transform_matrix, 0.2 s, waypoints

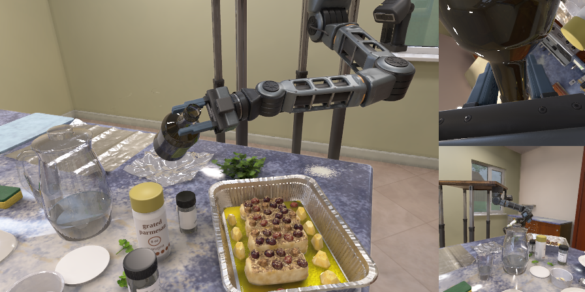R 746 -615 267, 13 -99 -7, 58 14 -80, 42. Camera 1432 -697 528, -88 21 -43, 25 97 -4
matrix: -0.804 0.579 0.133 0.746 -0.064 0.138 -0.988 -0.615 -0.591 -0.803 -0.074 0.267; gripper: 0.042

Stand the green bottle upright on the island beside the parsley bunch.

matrix: -0.893 0.438 0.104 0.769 -0.067 0.099 -0.993 -0.583 -0.445 -0.894 -0.059 0.248; gripper: 0.032
